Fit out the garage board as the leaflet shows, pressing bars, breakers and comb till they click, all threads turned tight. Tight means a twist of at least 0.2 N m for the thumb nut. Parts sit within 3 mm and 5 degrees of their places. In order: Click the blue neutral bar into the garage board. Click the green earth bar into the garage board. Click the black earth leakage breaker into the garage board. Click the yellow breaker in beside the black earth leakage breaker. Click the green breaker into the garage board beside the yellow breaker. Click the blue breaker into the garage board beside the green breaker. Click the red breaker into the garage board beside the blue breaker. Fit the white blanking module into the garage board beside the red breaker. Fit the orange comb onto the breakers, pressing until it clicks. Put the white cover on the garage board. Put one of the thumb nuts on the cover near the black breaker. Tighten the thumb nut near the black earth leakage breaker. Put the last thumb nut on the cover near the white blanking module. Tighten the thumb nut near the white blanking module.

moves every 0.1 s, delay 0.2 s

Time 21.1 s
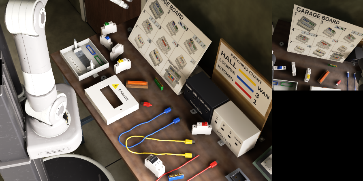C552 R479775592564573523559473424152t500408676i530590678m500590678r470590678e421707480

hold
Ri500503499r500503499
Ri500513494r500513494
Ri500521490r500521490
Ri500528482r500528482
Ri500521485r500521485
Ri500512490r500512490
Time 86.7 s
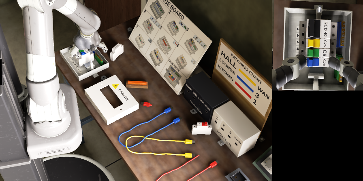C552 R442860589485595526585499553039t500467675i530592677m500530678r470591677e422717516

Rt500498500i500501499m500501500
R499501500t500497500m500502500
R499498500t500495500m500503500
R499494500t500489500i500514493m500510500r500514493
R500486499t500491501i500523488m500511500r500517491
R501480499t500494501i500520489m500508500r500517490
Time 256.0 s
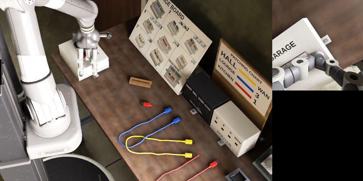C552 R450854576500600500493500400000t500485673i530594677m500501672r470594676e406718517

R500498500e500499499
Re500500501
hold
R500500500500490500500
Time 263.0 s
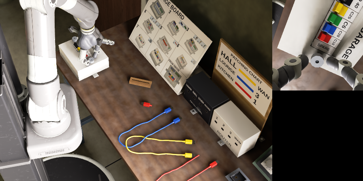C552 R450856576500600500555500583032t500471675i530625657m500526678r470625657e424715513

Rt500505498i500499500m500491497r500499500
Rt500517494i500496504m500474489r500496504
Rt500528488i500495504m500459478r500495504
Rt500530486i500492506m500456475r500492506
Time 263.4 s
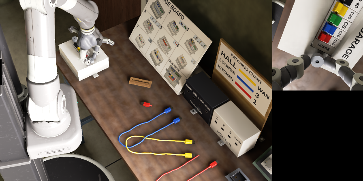C552 R450856576500600500555500583023t500475676i530623657m500521678r470623658e424715513

R500500500500502500500i500492506r500492506
R500500500500511500500i500492506r500492506
R500499500500520500500i500492505r500492505
R500499500500524500500i500492505r500492505
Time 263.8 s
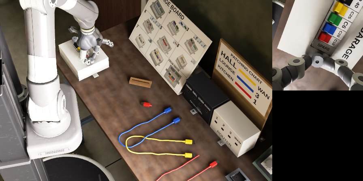C552 R450856576500600500555500583018t500477675i530617663m500519677r470617663e424715513

R500500500500524500500i500492505r500492505
R500499500500524500500i500492504r500492505
R500499500500524500500i500492504r500492505
R499500501500524500500t500529486i500492504r500491504
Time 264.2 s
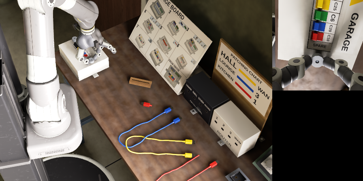C552 R450856576500600500580500560018t500478675i530607670m500519677r470607670e423715514

R499499501500523500500
R499499501500514500500
Ri500497502r500498501
hold
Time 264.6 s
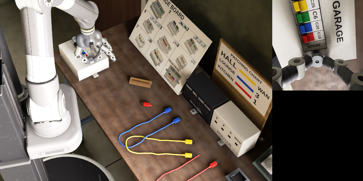C552 R450856576500600500596500527017t500478675i530598674m500518677r470596675e421716514

hold
Rt500515494m500477490
Rt500499500i500501499m500499500r500501500
Rt500498500m500501500
Rt500497500m500502500
R500500500t500497500m500502500
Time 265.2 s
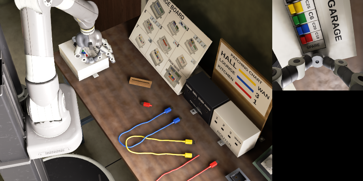C552 R450856576500600500597500523018t500478675i530595676m500519678r470595676e420716514

Ri500502499m500503500r500501499
Ri500502499
Rt500500501i500510495m500503500r500509495
Rt500499500i500514492r500517491
Ri500521488m500502500r500517490
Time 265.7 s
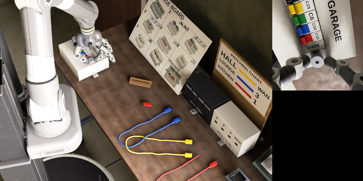C552 R450856576500600500597500523026t500474675i530597675m500523678r470596675e420716514

Rt500499500i500517489r500516489
Ri500513490r500513490
Ri500506495r500511492
R500496499
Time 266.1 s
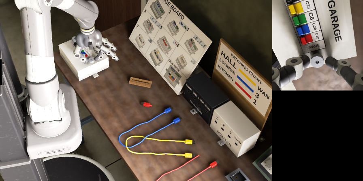C552 R450856576500600500597500523029t500473675i530618663m500525678r470613666e420716514

R500488499
R500487500i500504497r500501499
R500493500
hold
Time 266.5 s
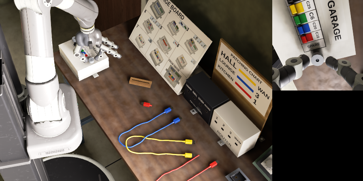C552 R450854576500600500597500523029t500473675i530623659m500525678r470624657e420715512

hold
hold
R500500500500479500500t500499500m500501500e501500500
R500500500500459500500
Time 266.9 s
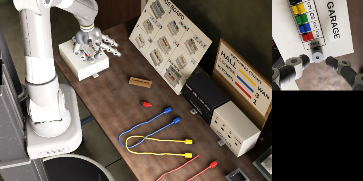C552 R450852576500600500597500523029t500473675i530624657m500525678r470625657e420714511

R500500500500452500500
R501501500500455500500
R500508500500473500500
R500514500
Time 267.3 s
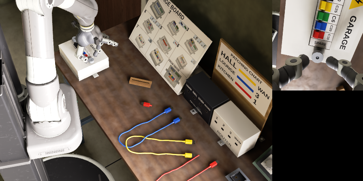C552 R450852576500600500568500574031t500472675i530624657m500526678r470625657e423714510

R500510500500499500500
R500503499
hold
hold
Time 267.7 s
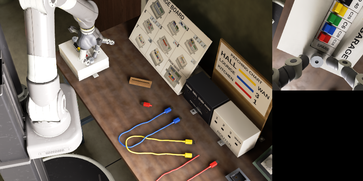C552 R450856576500600500555500584031t500472675i530624657m500526678r470625657e424715513

Rt500503500m500496500
Rt500504500m500495500
Rm500495500
Rt500504500m500495500
Rt500504500m500495500
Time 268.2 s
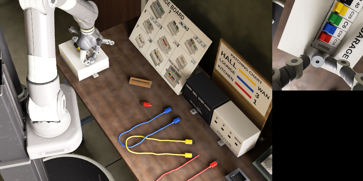C552 R450856576500600500555500583027t500474675i530624657m500524678r470625657e424715513

Rm500499500
Rt500509497i500497503m500484494r500497503
Rt500520492i500493506m500468484r500493506
R500500500500502500500t500529486m500455474
R500500500500511500500i500492506m500457475r500492506
R500499500500520500500t500529486i500492506m500457475r500492506
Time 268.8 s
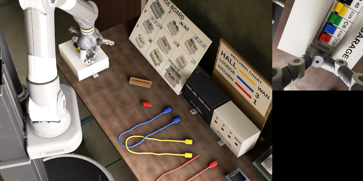C552 R450856576500600500555500583018t500478675i530622659m500519678r470623659e424715513

R500499500500523500500i500492506r500492506
R500499500500524500500i500492505r500492505e492500502
R500499500500525500500i500492505r500492505
R500499500500525500500i500492505r500492505
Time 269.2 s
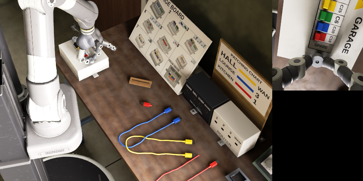C552 R450856576500600500574500567017t500478675i530613666m500518677r470613666e423715513

R500499500500524500500i500492505r500492505
R500499500500523500500i500492504r500492504
R500499500500515500500
hold
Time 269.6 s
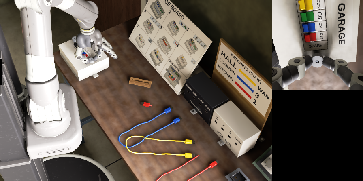C552 R450856576500600500592500539017t500478675i530605671m500518677r470605671e420716514

Ri500496502r500496502
hold
hold
hold
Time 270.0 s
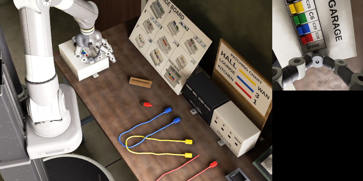C552 R450856576500600500597500524017t500478675i530598675m500519677r470598675e419716515

hold
R500498500
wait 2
Rt500515494m500476490
Rt500499500m500499500
Rt500498500m500501500
R500499500t500497500m500502500
Rt500497499m500503499
R500500500
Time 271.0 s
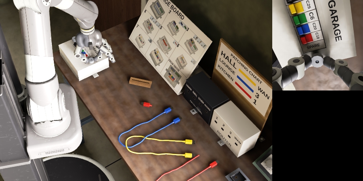C552 R450856576500600500597500524021t500476675i530595677m500520678r470595677e419716514

Rt500498500
Rt500499500i500511494m500503500r500511494
Rt500499501i500517491r500517491
Ri500519489r500517490
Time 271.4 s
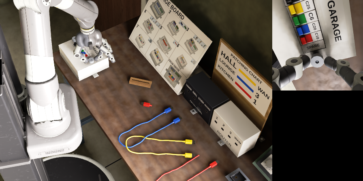C552 R450856576500600500597500523026t500474675i530595677m500523677r470595677e419716514

Ri500516489r500516489
Ri500512491r500513490
Ri500511491r500512491
hold
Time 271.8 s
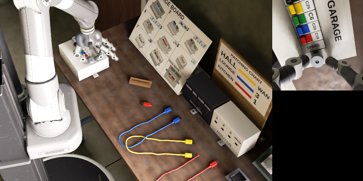C552 R450856576500600500597500523029t500472676i530613666m500525678r470612667e419716514

R500498500
R500489500r500501499
R500481500
R500486499
